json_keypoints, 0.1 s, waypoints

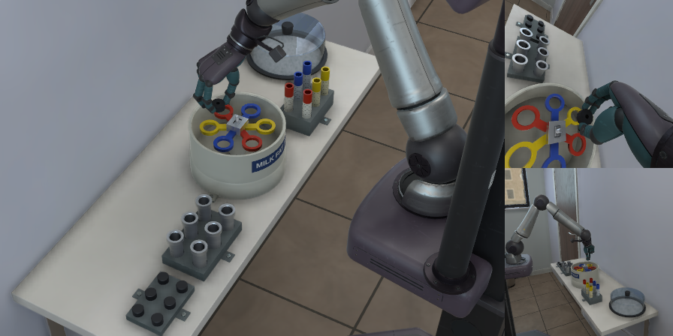R 571 3 189, 7 -1 -100, 38 92 2, 22, tips 15 27 124, 24 65 125, 6 65 125, -10 42 56, -22 42 51. Base. Camera -320 1060 1365, 43 -56 -71, -80 -60 0
{"arm": {"points": [561.8, 3.6, 308.4, 562.4, -16.8, 188.3, 578.7, 22.5, 189.2], "thumb": [15.0, 27.3, 123.9], "index": [24.1, 64.8, 125.2], "middle": [6.2, 64.8, 124.9], "ring": [-10.0, 42.3, 56.0], "little": [-21.7, 41.9, 51.2]}, "base": [0.0, 0.0, 0.000]}

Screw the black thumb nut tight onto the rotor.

{"arm": {"points": [528.0, -19.9, 296.6, 530.2, -34.3, 176.7, 542.1, -8.6, 177.2], "thumb": [17.1, 46.6, 118.1], "index": [22.4, 54.6, 122.1], "middle": [5.9, 55.2, 121.0], "ring": [-9.5, 41.1, 56.9], "little": [-21.4, 41.9, 51.2]}, "base": [-0.6, -0.2, 0.000]}
